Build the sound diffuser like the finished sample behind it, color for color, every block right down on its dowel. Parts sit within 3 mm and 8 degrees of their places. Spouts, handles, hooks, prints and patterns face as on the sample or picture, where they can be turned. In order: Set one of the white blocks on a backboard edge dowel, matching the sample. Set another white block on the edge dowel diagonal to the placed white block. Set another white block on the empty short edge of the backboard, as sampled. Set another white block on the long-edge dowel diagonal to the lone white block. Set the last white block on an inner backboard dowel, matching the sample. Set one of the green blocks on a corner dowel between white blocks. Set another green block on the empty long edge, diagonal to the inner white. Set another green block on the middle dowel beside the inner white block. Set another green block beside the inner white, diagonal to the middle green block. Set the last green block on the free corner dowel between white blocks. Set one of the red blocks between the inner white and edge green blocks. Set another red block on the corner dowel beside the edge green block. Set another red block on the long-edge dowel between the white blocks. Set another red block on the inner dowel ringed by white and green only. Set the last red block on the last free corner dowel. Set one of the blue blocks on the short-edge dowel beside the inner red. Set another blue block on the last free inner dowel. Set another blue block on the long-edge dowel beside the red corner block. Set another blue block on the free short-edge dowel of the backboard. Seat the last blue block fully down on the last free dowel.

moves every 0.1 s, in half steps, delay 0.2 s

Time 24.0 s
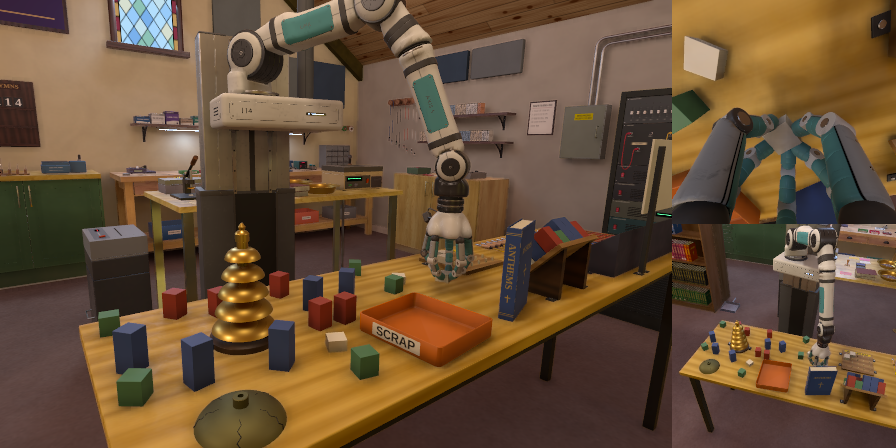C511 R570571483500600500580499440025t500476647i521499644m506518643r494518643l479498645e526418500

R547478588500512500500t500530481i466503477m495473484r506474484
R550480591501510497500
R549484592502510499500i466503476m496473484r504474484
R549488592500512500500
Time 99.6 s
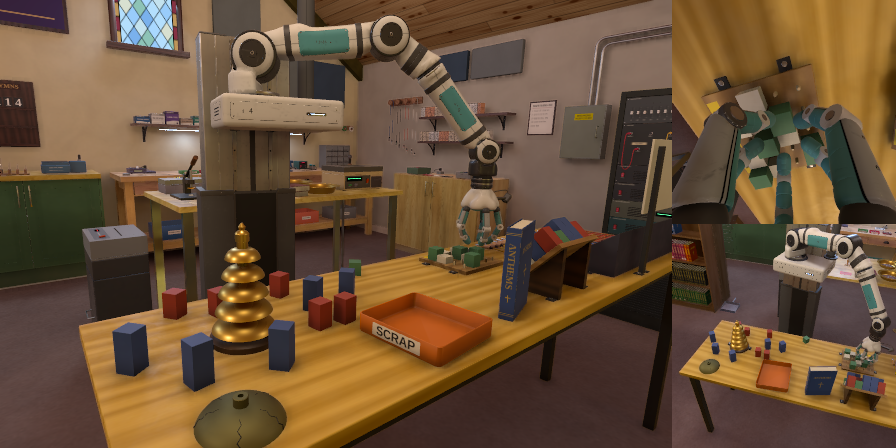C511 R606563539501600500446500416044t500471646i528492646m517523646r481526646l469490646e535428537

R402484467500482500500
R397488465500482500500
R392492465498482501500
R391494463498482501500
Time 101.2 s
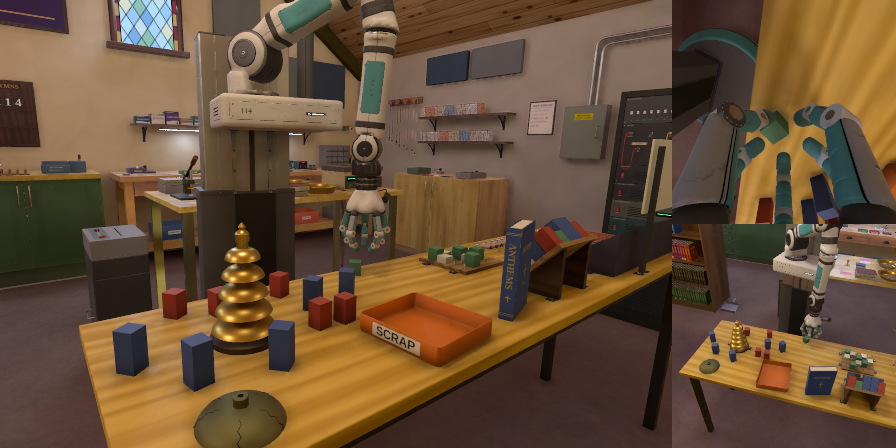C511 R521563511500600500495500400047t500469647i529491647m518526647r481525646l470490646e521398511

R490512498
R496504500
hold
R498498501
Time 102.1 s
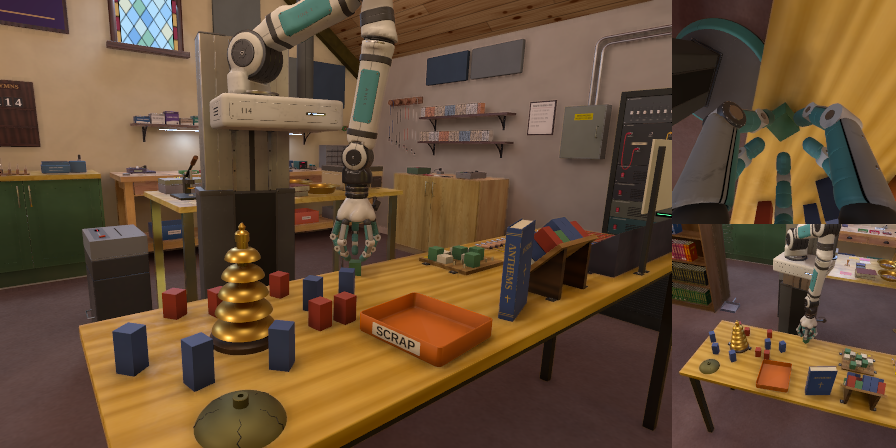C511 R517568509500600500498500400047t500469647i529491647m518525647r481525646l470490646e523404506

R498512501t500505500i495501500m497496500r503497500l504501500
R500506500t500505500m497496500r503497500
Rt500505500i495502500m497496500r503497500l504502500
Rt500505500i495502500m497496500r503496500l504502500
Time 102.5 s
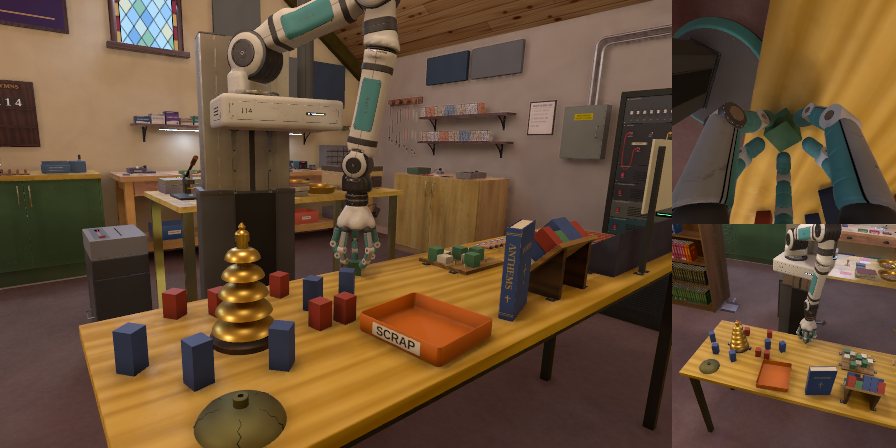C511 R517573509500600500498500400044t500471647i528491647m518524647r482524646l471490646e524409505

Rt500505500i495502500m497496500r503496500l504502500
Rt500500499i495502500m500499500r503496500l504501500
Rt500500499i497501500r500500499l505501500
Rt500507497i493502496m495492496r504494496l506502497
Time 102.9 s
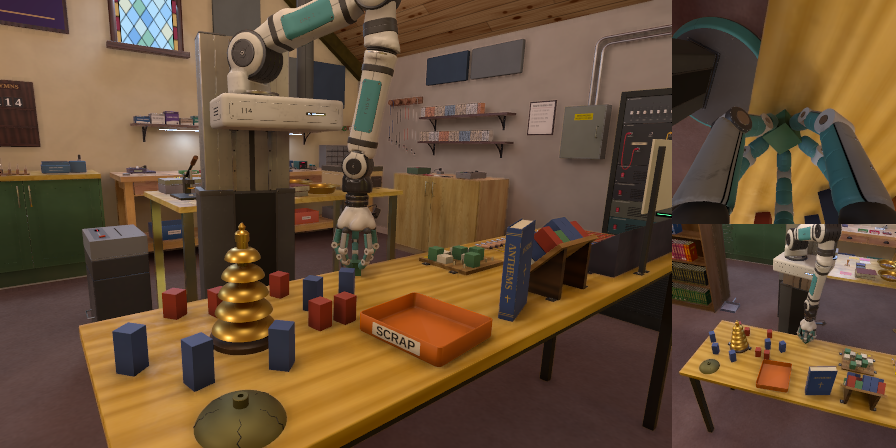C511 R517573509500600500498500400035t500476647i522493647m515521647r485521647l475492646e525409505

Rt500518492i479506487m486481488r512482489l519506489
Rt500526485i467510476m479471477r519472479l531510478
R501488502t500528483i465511473m480469474r520470476l534510475
R505470506498496501500i466510474m486470477r515472479
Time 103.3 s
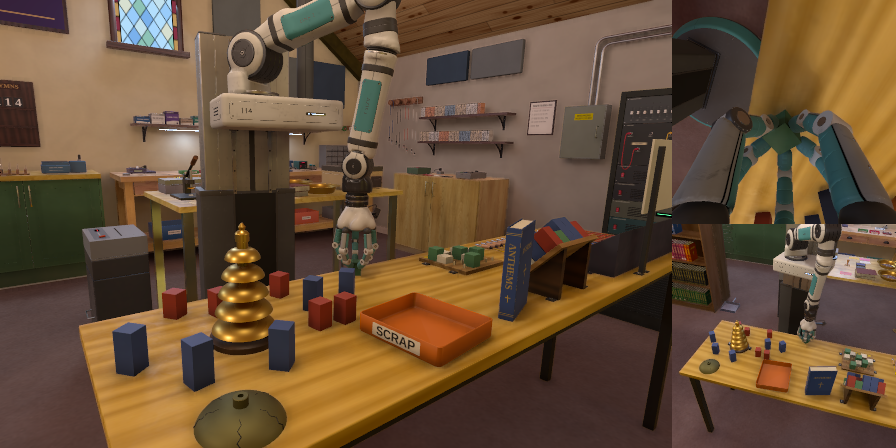C511 R517573509500600500498500400029t500477646i520494646m511519646r488519645l478493646e525409505

R523458516498492501500t500529482m491471480r510472481
R548458530500488500500t500528483m492470481r509472481
R569462542500484500500m493470481r508472481l534510475
R583466549500482500500
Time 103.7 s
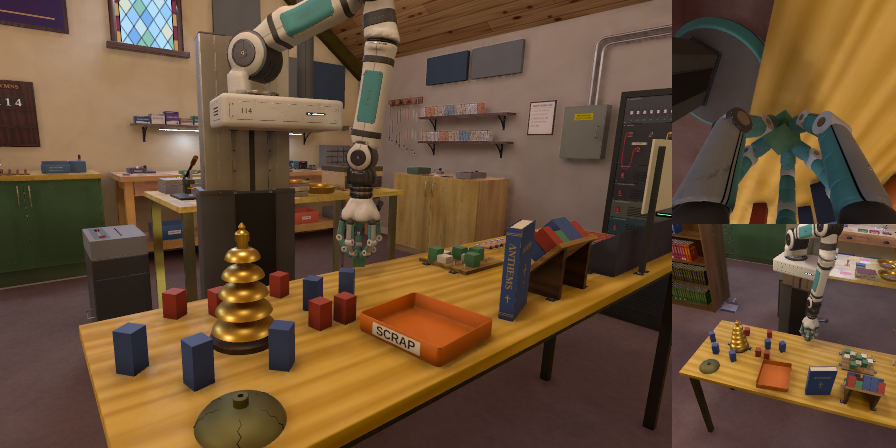C511 R521567511500600500503500400025t500477646i520494646m505518644r493518644l478493646e523404509

R591470552502482499500i466510474m494469481r507471482
R592474553500482500500
R593476555500480500500t500528482i465510473m496469481r505470482l534511474
R592480553500480500500
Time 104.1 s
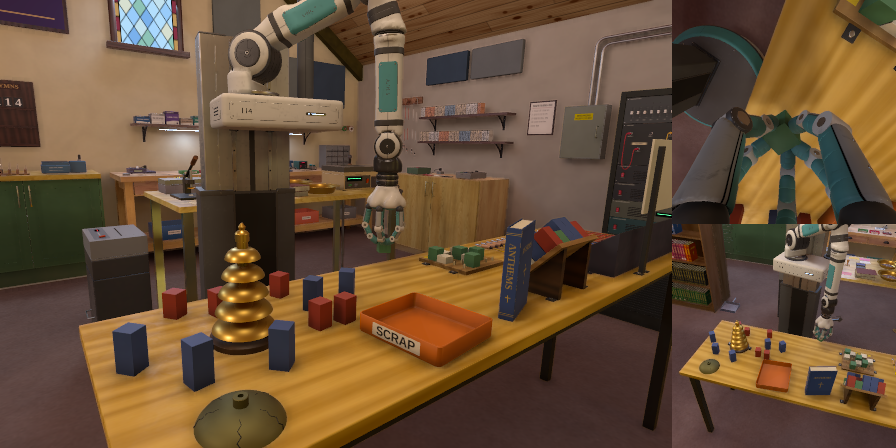C511 R540560522500600500516500401025t500477647i520494646m506518644r493518644l478493646e523397522

R592482553502482499500m497468481r504470482
R593484555502482499500
R593486555501480497500t500529482m499468482r503470483l534512474
R593488555499480498500
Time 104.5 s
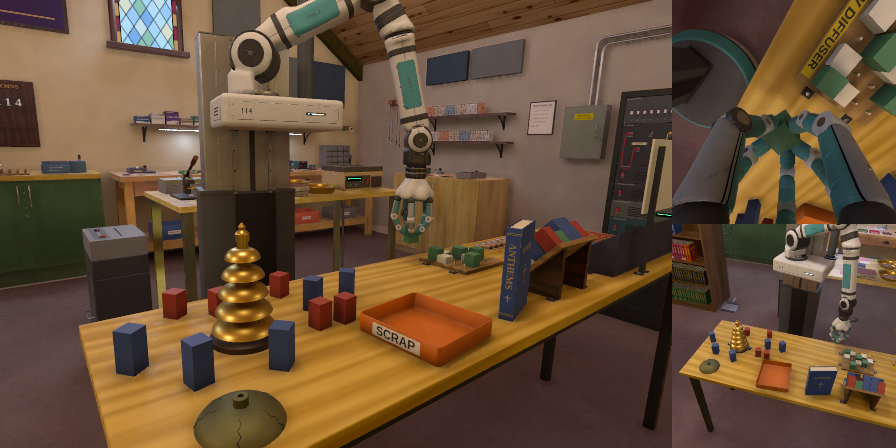C511 R561556534499600500530500405025t500476646i519494646m506518644r493518644l478493646e524398533

R593490555500482500500i465511472m500468482r501470483l534512473
R595494554502482499500
R592500553502482499500m502467482r500469483
R589508553501482497500
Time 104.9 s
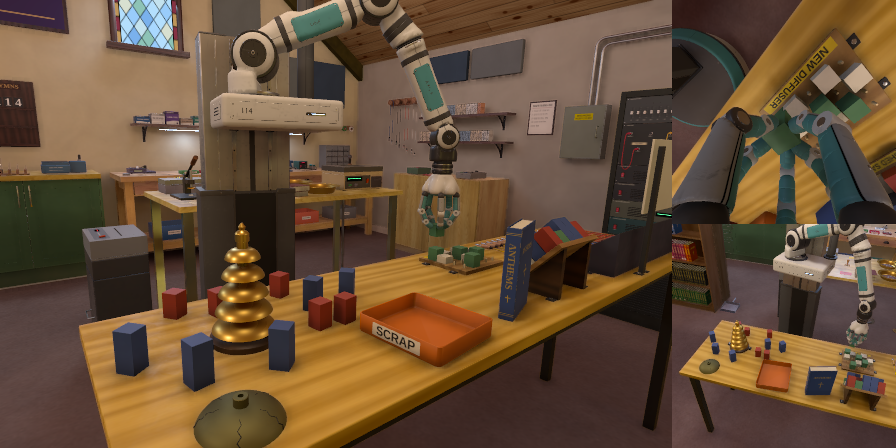C511 R582554546499600500544500410025t500477647i520494646m506518644r493518644l478493645e527404541

R577518545501482497500i464511471m503467482r498469483
R559528536500486500500
R539532521500490500500t500529481m504467482r497469483l535513472
R519532511501492497500m504467483r496468484
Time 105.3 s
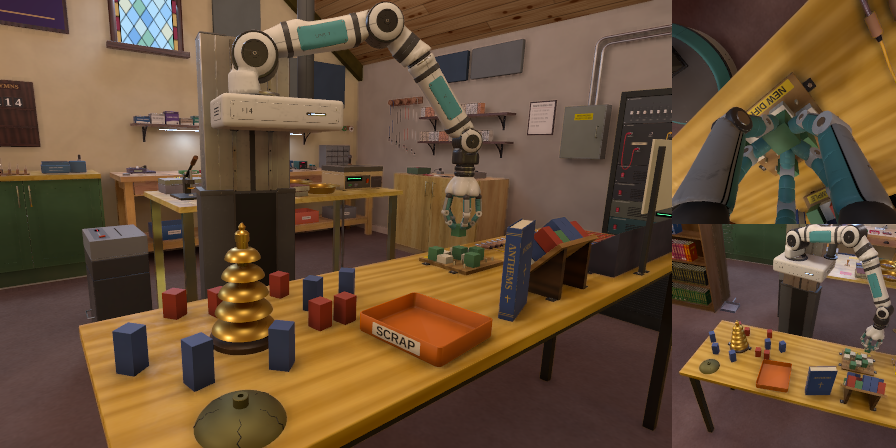C511 R601557557499600500556500417025t500476647i519494646m507517644r492518644l478493645e532417546

R506522504
hold
hold
Rl535511472
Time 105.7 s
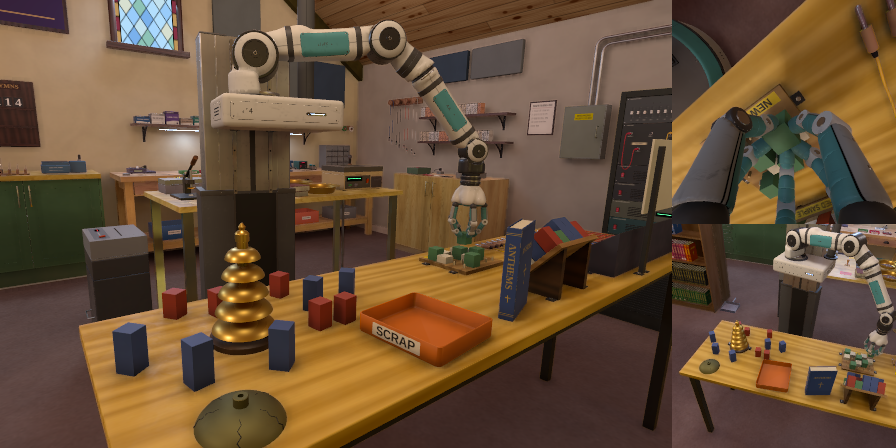C511 R605563559500600500559500420025t500476647i519494646m507517644r492517644l478494645e534428548

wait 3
R497498499
hold
Rt500530481m504468484r496469485l536510472
R497498499500498500500
hold
hold
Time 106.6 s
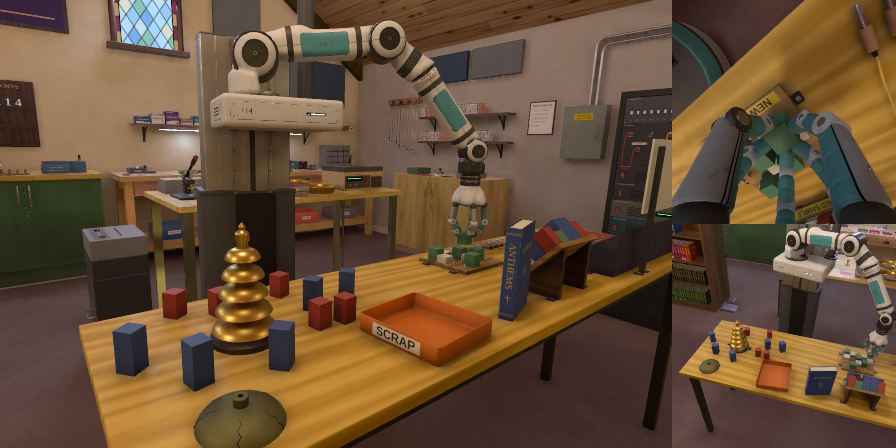C511 R605563559500600500559500420025t500476647i519494646m507517644r492517644l478494645e534427548

R498502501501500502500
R499508503504498503500
R498512501
R499510498
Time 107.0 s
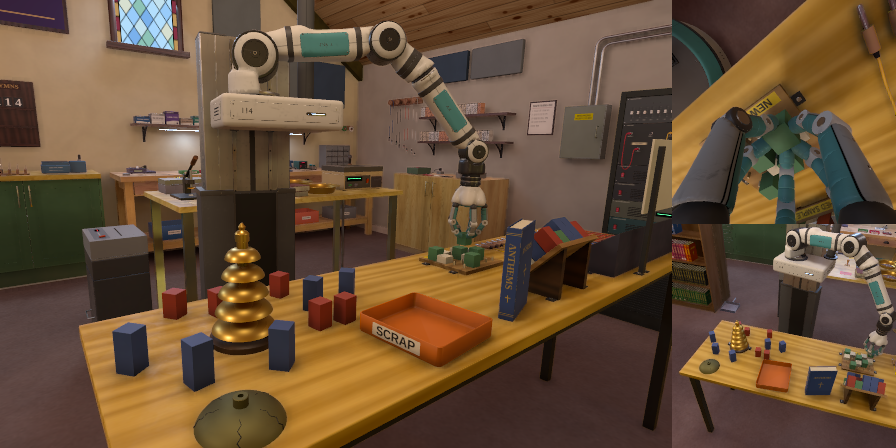C511 R605564559499600501560501420025t500476647i520494646m507517645r492517644l478494645e534428548

R499510498
R498510496
R496512497i463511470m505469484r496470485l536509471
R497514499
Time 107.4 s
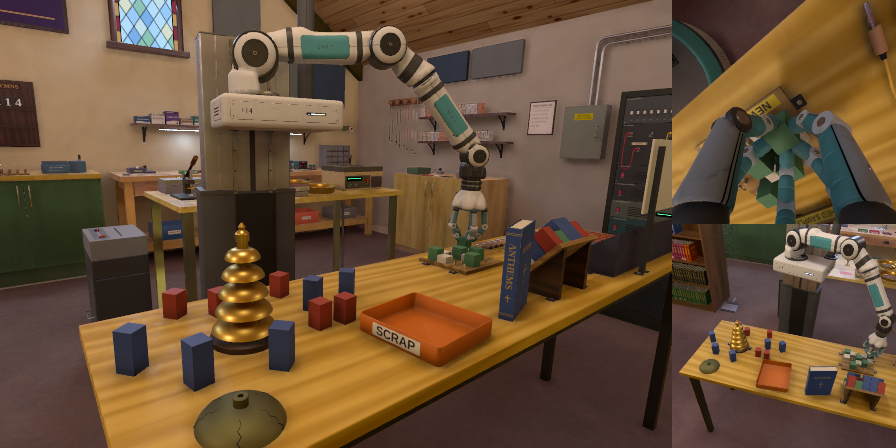C511 R605567559499600502561502421025t500476647i520494646m507517645r492517644l478494645e535431547

R497518499
R496524500t500530480m505469485l535509473
R494530501
R493532499
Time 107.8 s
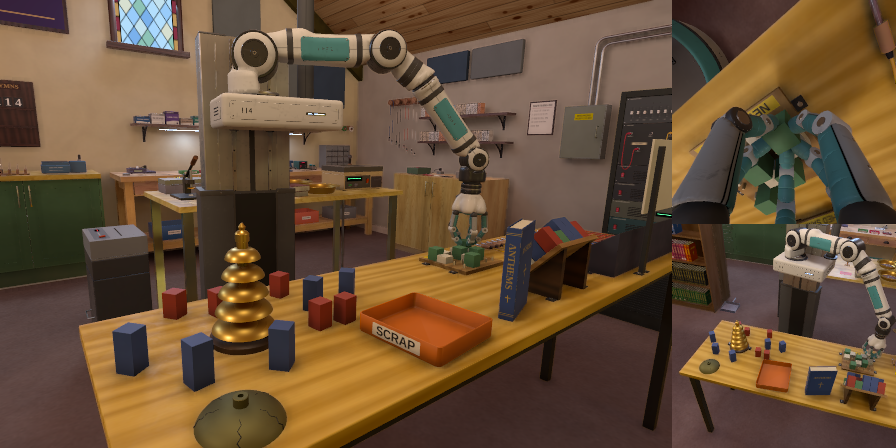C511 R605570559499600502561502421025t500476647i520494646m507517644r492517644l478493645e535434547

R493528499t500528483i466511475m485472477r515473478l533510477
hold
R493528499
hold
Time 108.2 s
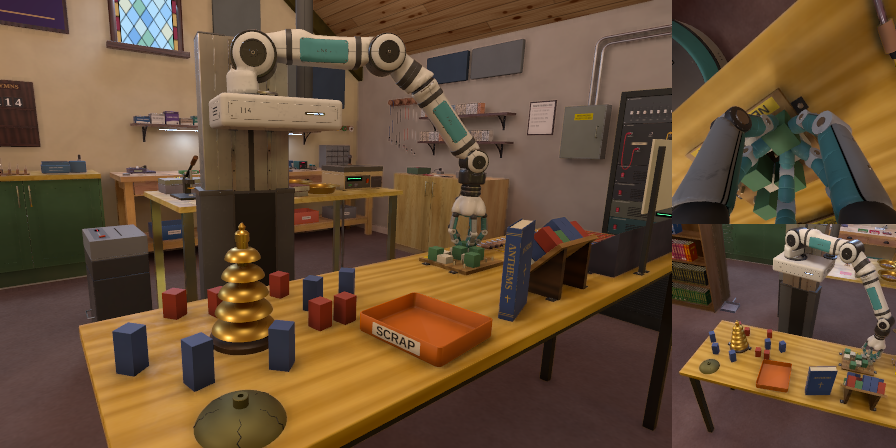C511 R605571559499600502561502421025t500476646i519494646m506518644r493518644l478494645e535436547

Rt500522488i473508482m489478484r511479485l526507484
R493520499t500508497i490503495m496492496r504492496l510503496
R495512498t500499500i500500501m500500501r500500501l501500500
R495508498i501500500m501500500r500501500l500499500
R496502500m501500500l500499500
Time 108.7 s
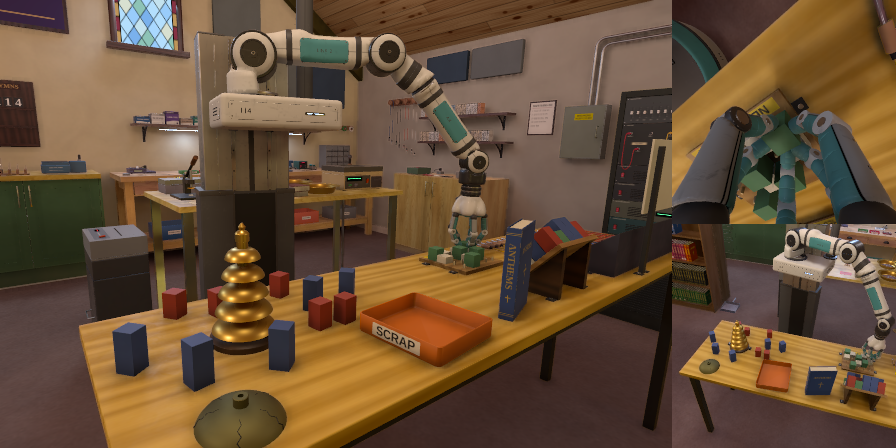C511 R605571559499600502561502421026t500476646i520494646m505518644r493518644l477494645e535436547

R496498500t500500499i500499499m501501499r499501499
R496496500t500498499i502498499m502502500r498502500l498499500
R496494500t500497500i503498500m502503500r498502500l497498500
R496490502t500497500i503498500m502503500l496498500
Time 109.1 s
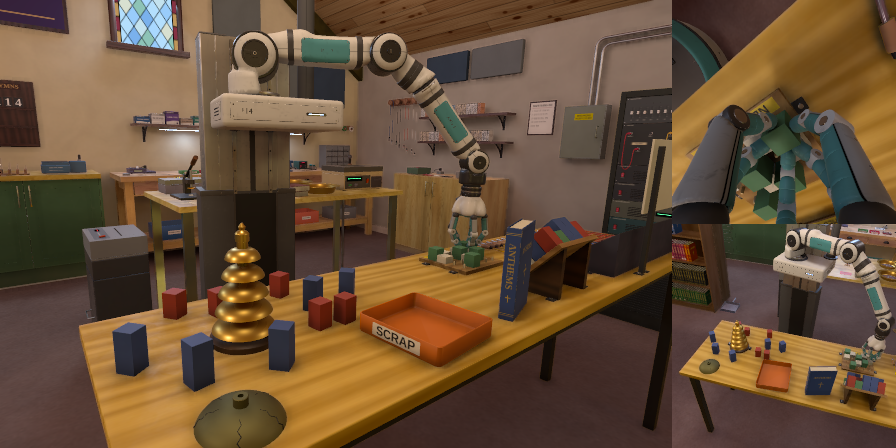C511 R605571559498600502561502421030t500473646i522494646m507520644r492520644l476494646e535436547

R498472501t500499500m501501500l498499500
R495456498i502499500m503502500r497501500l500500501
R477452484500496500500i502499500m504501501r497501501l501500500
R454460469500494500500t500499501i504499501m507502502r494503502l498499501
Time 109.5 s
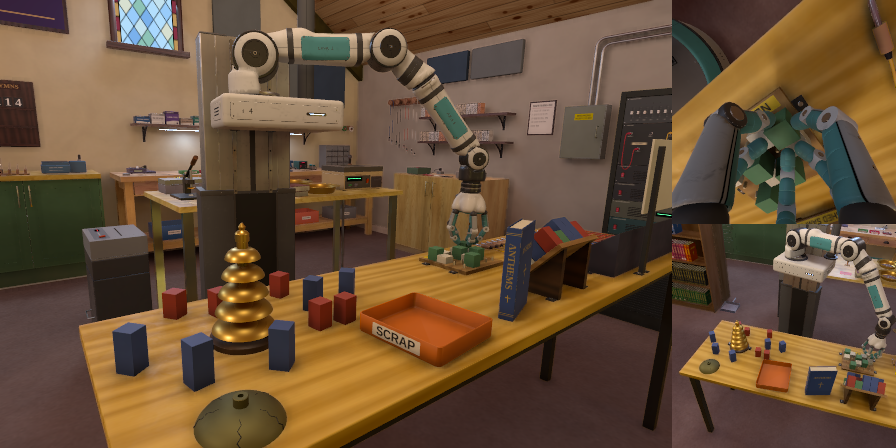C511 R605567559499600502561502421035t500471646i525492646m509522644r490522644l473492645e535433547

R434468454499494498500t500498501i504499501m507502502r494503502
R419476446499492498500t500498500r495503501
R410484441498492501500i502499500m504502501r497502501l498499500
R409488439498492501500t500499500
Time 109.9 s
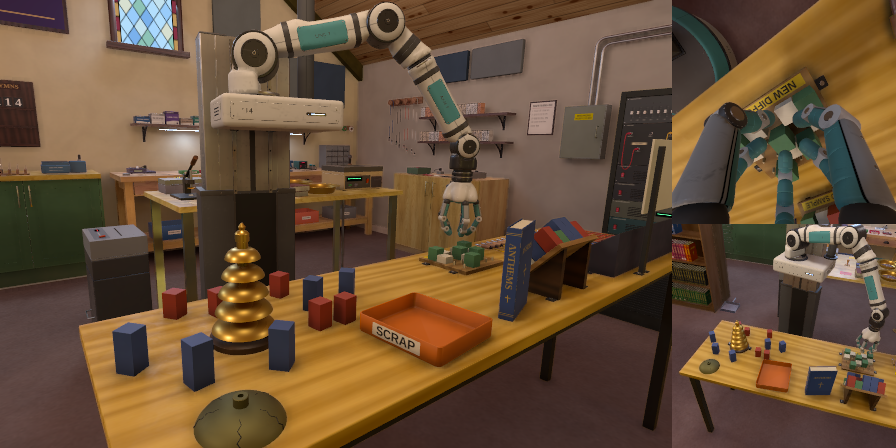C511 R594559551500600501564501423043t500470647i528491647m516524646r484524646l472491646e532418544

R409490439500492500500l499499500
R411492439500492500500r499500500
R409494439498492501500
R410494441498490501500
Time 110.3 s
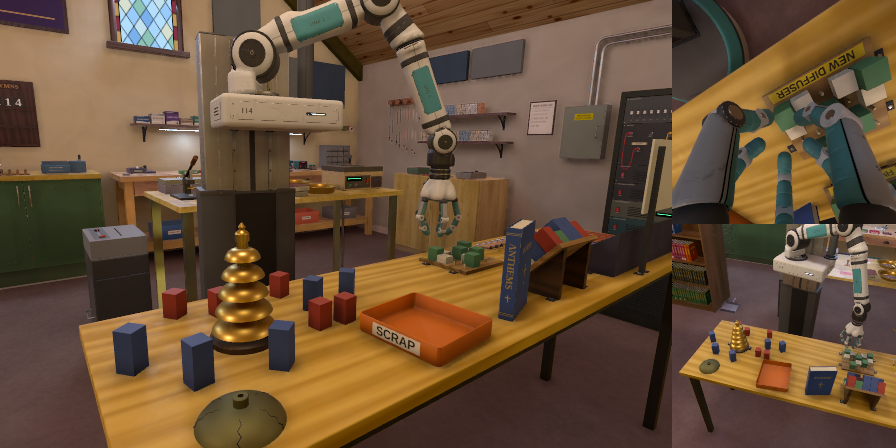C511 R574557538500600501569501427047t500468647i530490647m518526647r482526647l470491646e528404537

R410494441498490501500
R409496439498492501500
R409496439500492500500
R409496439500492500500
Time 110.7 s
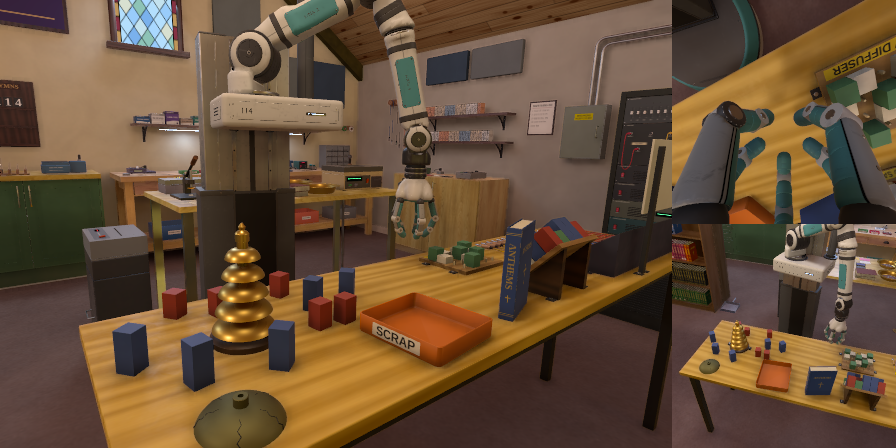C511 R554556525500600500574500433047t500468647i530490647m518526647r482525647l470490646e524397528

R409496439498492501500
R410496441498492501500
R416496445500492500500
R419498448500492500500
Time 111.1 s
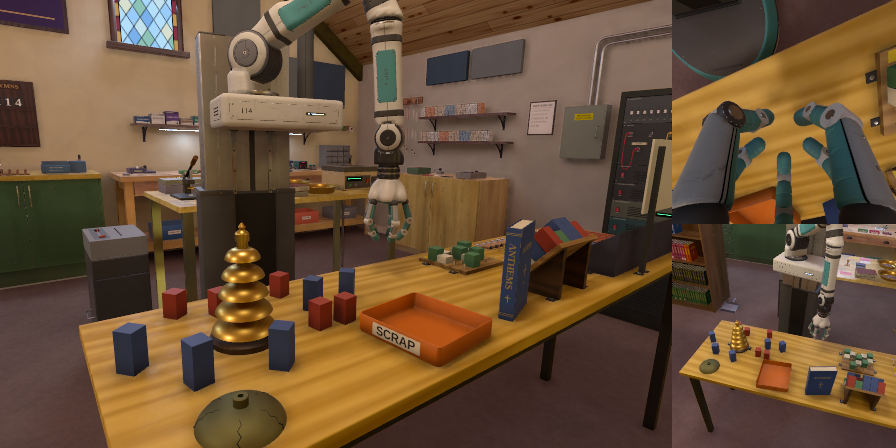C511 R534556511500600500578500437047t500468647i530490647m518526647r482525647l470490646e519393517

R419498446501492502500
R416496440500492500500
R412496438498492501500
R409496439498492501500
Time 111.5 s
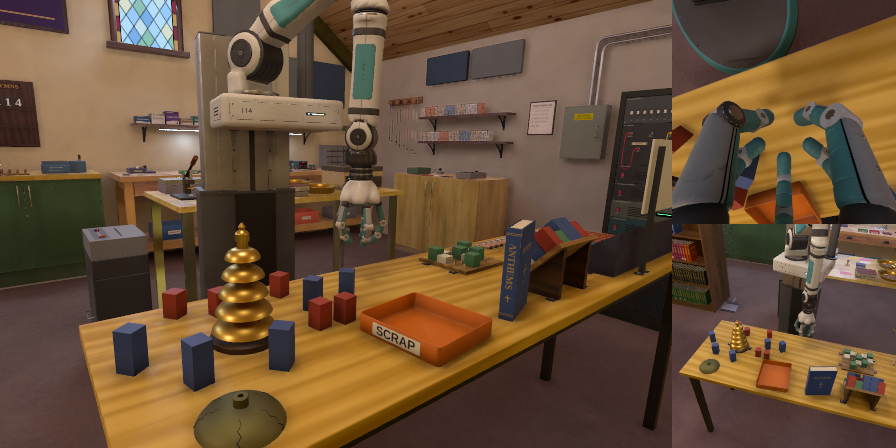C511 R516555499500600501582500442047t500468647i530490647m518526647r482525647l470490646e513391503

R410498441498492501500
R410500441498490501500
R410500441500490500500
R410500441500492500500
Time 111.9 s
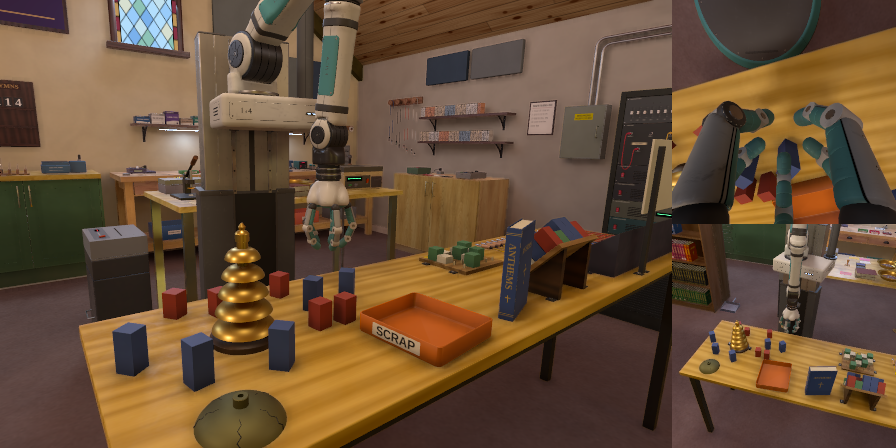C511 R496555486500600500585500448047t500468647i530490647m518526647r482525647l470490646e500391485

R411500439498492501500
R411500439498492501500
R411500439498492501500
R409502439499492503500
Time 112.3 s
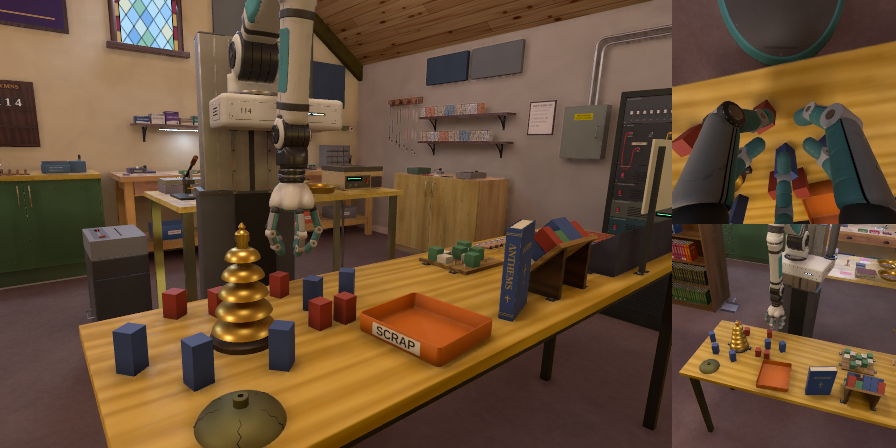C511 R476555473501600500589500454047t500468647i530490647m518526647r482525647l470490646e480391470

R411502439499492503500
R411502439500492500500
R411504439500490500500
R412506440498490501500
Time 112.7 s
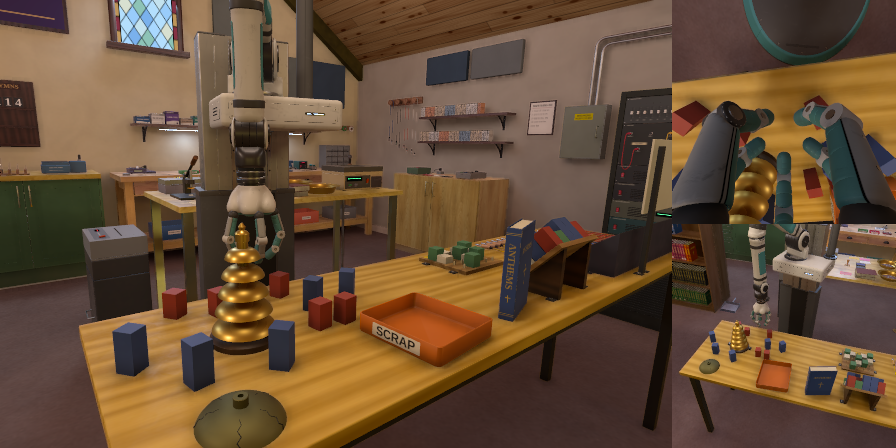C511 R457556459500600500591500459047t500468647i530490647m518526647r482525647l470490646e458391462

R416508440498492501500
R418510440500494500500
R426512447500494500500
R438514459500492500500
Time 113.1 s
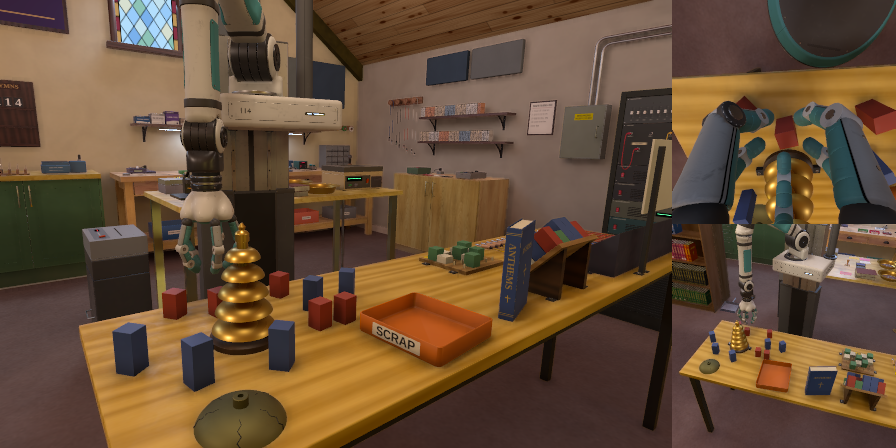C511 R437558446500600500594500466047t500468647i530490647m518526647r482525647l470490646e441394460

R458518473
R475520485498496501500
R489514496
R497504499
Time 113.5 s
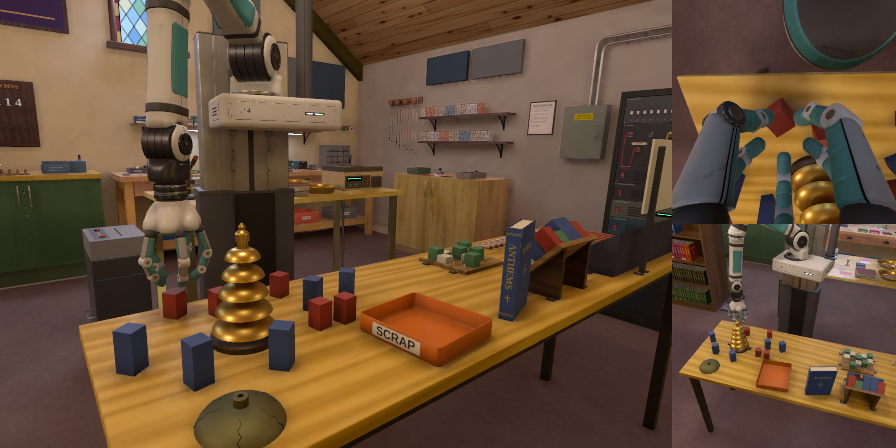C511 R425562438500600501595500469047t500468647i530490647m518526647r482525647l470490646e430399459

hold
hold
hold
hold
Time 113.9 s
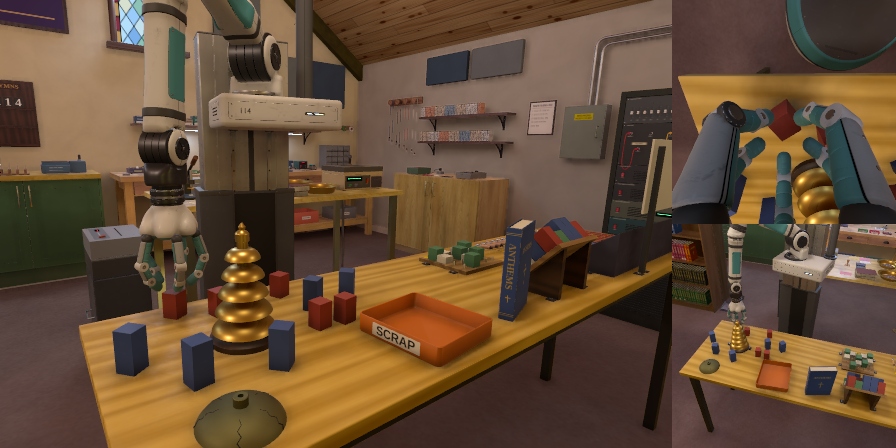C511 R424563438500600500595500470047t500468647i530490647m518526647r482525647l470490646e429401458

hold
R502498504
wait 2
R501512502
R501524502
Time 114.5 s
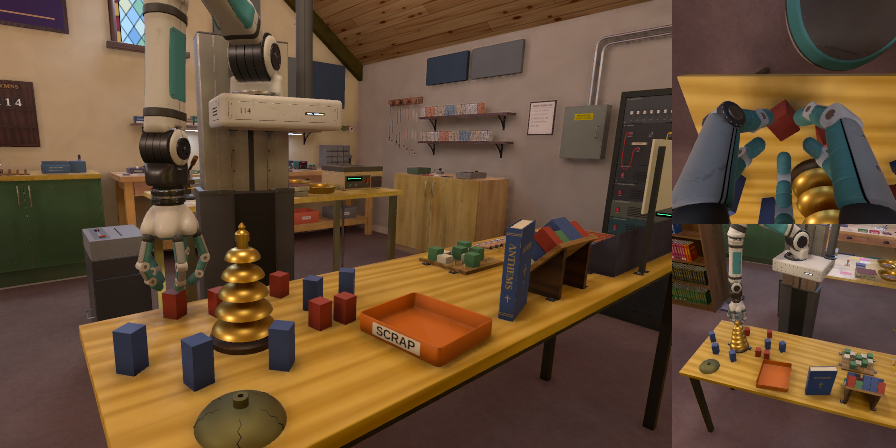C511 R425563438500600500595500470047t500468647i530490647m518526647r482525647l470490646e429401458

R501524502
R500518500t500502500i498501500m499498500r501499500l501500500
R501512502t500505500i495502500m497496500r503496500l504501500
R499504503t500505500
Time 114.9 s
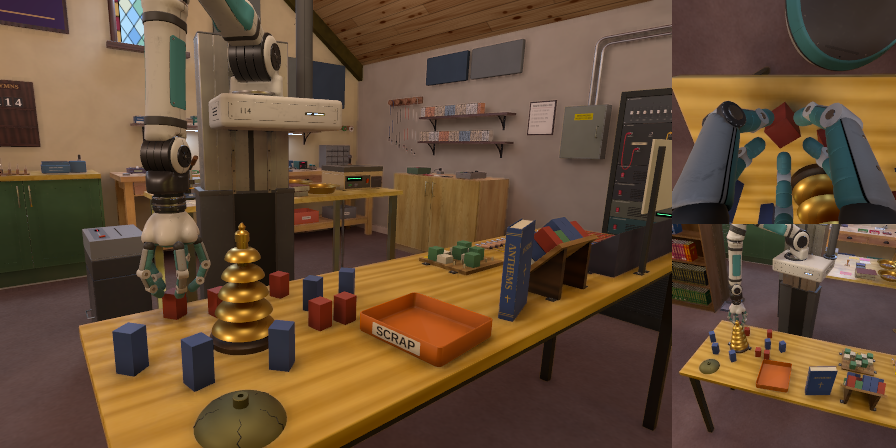C511 R425567438500600500595500470047t500468647i530490647m518526647r482525647l470490646e429405456

R499500503t500505500i495501500m497496500r503496500l504502500
Rt500505500i495501500m497496500r503496500l504502500
Rt500505500i495501500m497496500r503496500l504502500
Rt500501500i495502500m498498500r500499500l504501500
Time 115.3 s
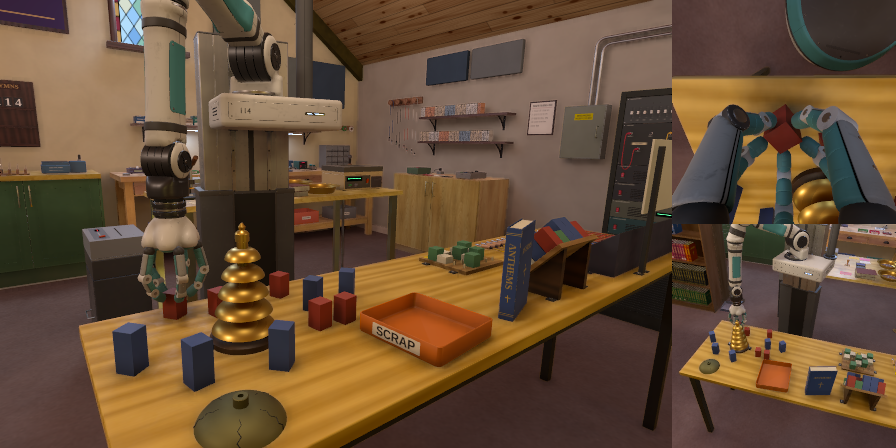C511 R425569438500600500595500470038t500474647i525492647m516522647r484522647l474491646e429406455

Rt500500499i499500499m500500499l505501500
Rt500507497i493502496m496493496r505493496l506502497
R501496502t500517492i479507488m487481488r514481488l519506489
R501478502t500526486i468510479m481472479r520472479l530509479
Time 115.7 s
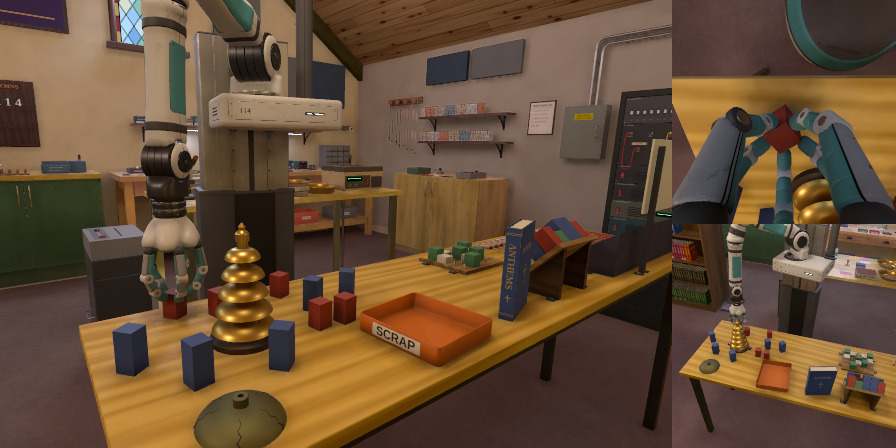C511 R425569438500600500595500470035t500475647i522493647m514521647r485521647l477493647e429406455

R506456504500502500500t500521488i473508483m485477484r514477484l525507484
R521440512500506500500i474508484m490478486r509478486
R538432524500508500500m493478487r507478487
R561438535500508500500r506478487
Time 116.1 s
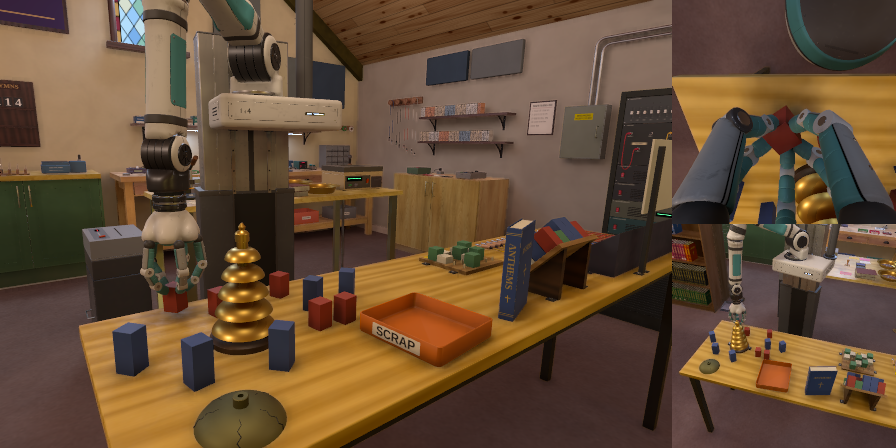C511 R425565438500600500595500470026t500477647i520494646m508518645r492518645l479494646e430402457

R580448546500508500500t500524487i471508481m492475485r508475485l528508482
R589462551500510500500t500526484i468509477m490472481r509472481l531509478
R592472553500510500500t500529482i465510474m489469478r511470479l534510475
R595482554500510500500r510469479
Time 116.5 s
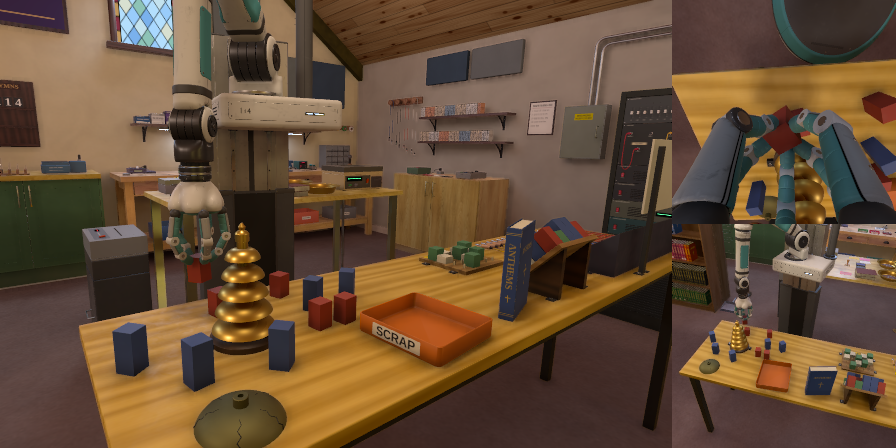C511 R438551445500600500593500464026t500477647i521494646m508518645r492518645l479493646e440389464

R596488556502510499500t500528482m490469479
R595490554500510500500r509469479
R593492555500510500500
R595492554500510500500m492469479r508469479l534511474
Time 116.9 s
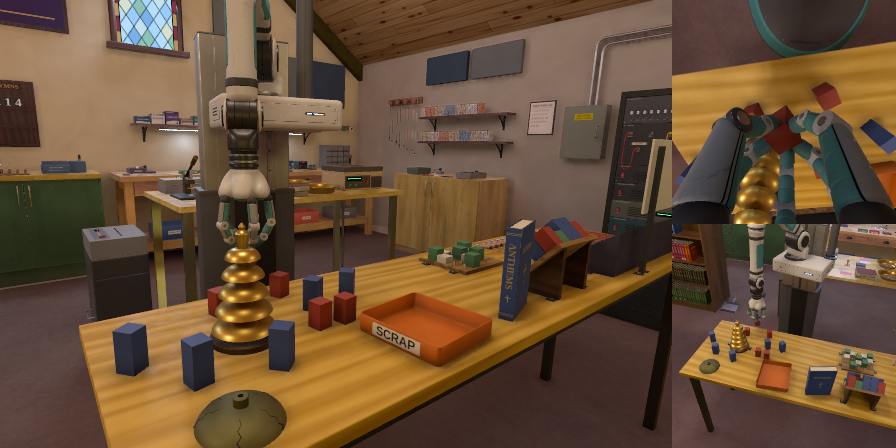C511 R459547456500600500590500457026t500477647i520493646m508518645r492518645l479494646e457383468

R596492552500510500500
R596490552500510500500i465511474m493468480r507469480
R597490549500510500500
R598490548502510499500
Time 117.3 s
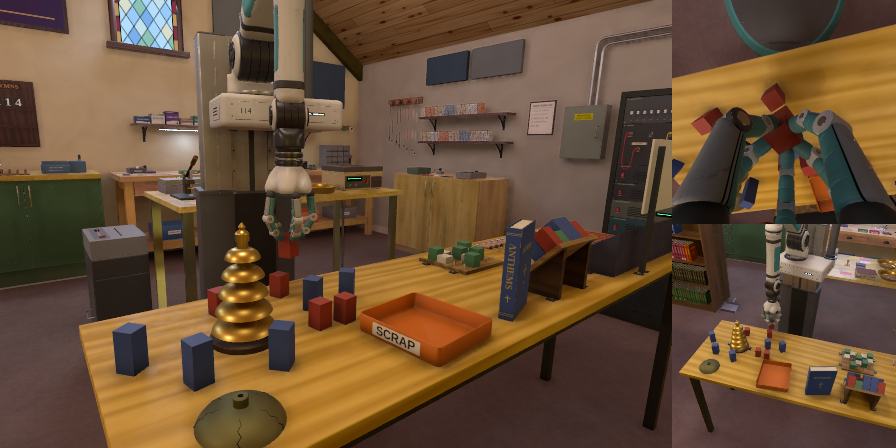C511 R480546469500600500587500450026t500477647i520493646m508518645r492518645l479494646e477382476

R600490547502510499500i465511473m494468480r505468480
R600490547500510500500
R598490548498510501500t500529482m495468480r504468481l534511473
R598490548498510501500
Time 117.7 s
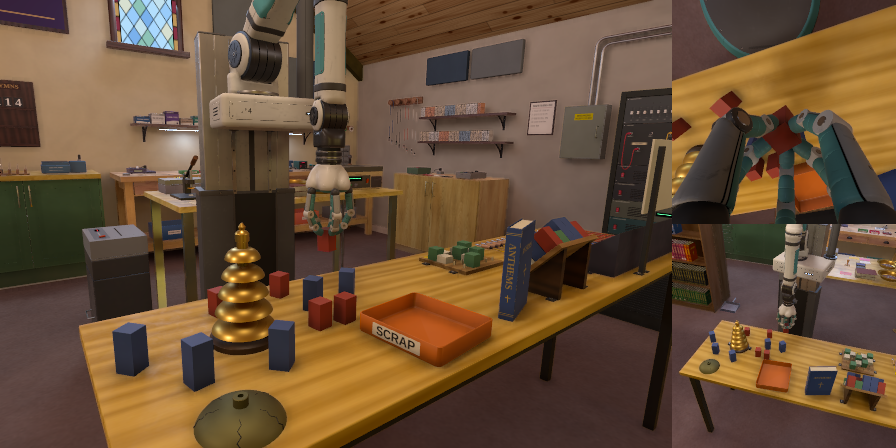C511 R501545480500600500583500444026t500477647i520493646m508518645r492518645l479494646e493381488

R601494554499510498500t500529481m496468480r503468481
R597498555501510497500m497468481
R595498554502510499500
R597498554502510499500
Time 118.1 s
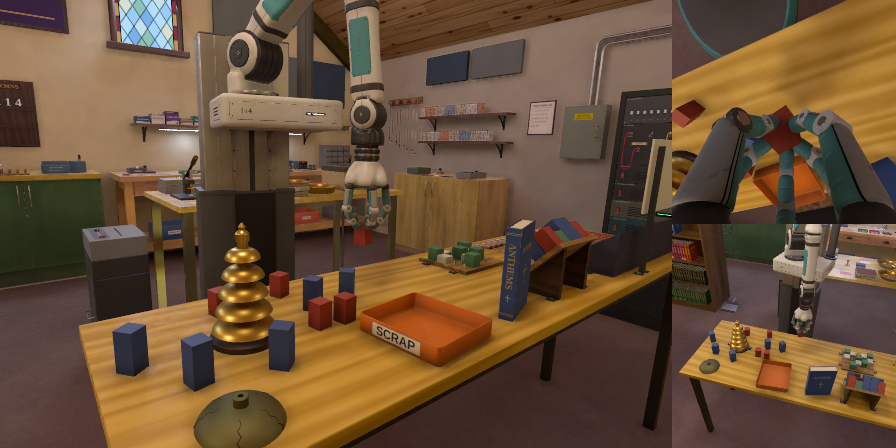C511 R523544491500600499579500438026t500477647i520493646m509518645r491518645l479494645e504382502

R595498554502510499500m498467481r501468481
R594498553501510497500
R592498553499510498500i465512472m499467481r500468482l535512472
R594498553500510500500
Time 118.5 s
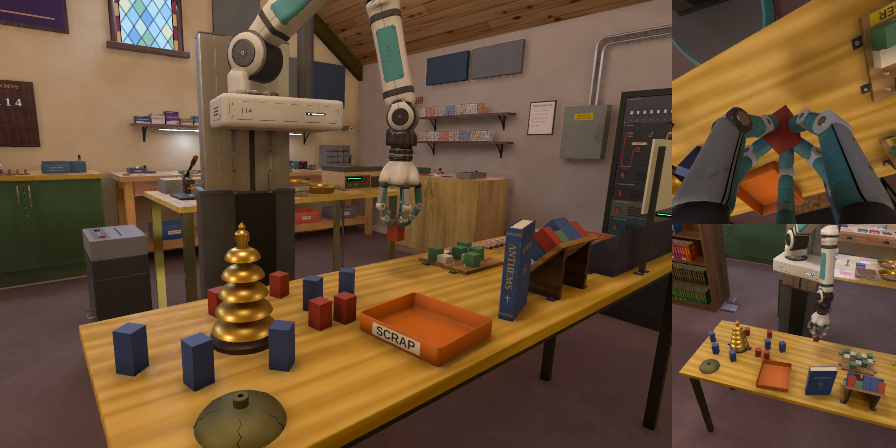C511 R545544503499600500574500432026t500477647i520493646m509518645r491518645l479494645e512385513

R594500553502510499500m500467481r500467482
R594504553501510497500
R592508553501510497500i464512472m501467482r499467482
R589514553500510500500
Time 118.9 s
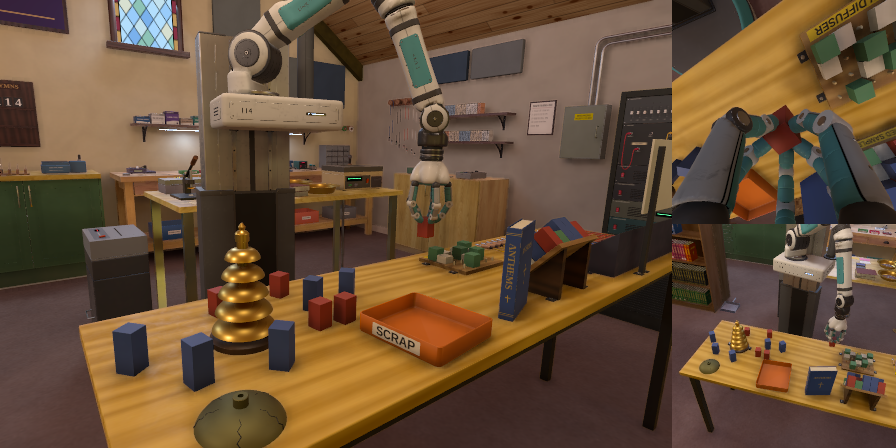C511 R566544515499600500568500427026t500476647i520493646m509518645r491518645l479494645e519391522

R582520547500508500500
R567528539501506497500
R550532529501506497500
R527532516
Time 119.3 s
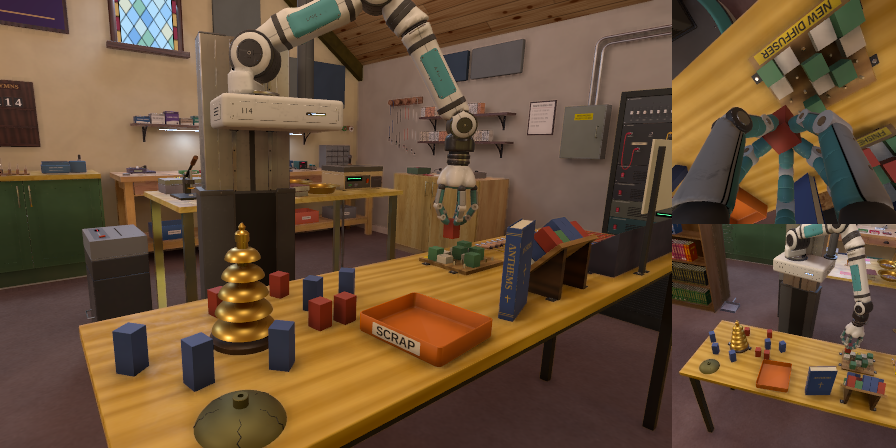C511 R587548526499600500563500422026t500476647i520493646m509518645r491517645l479494645e527402530

R511526508499504498500
R501514502
hold
R497498499
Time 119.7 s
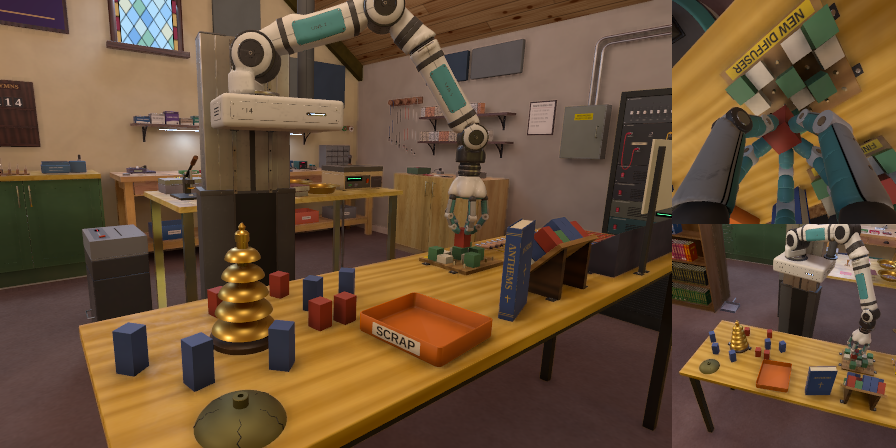C511 R594555530499600500560500420026t500476647i520493646m509518645r491517645l479494645e531412532

Ri464511472r499468483
hold
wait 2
R496496500
Rt500530480l536511471
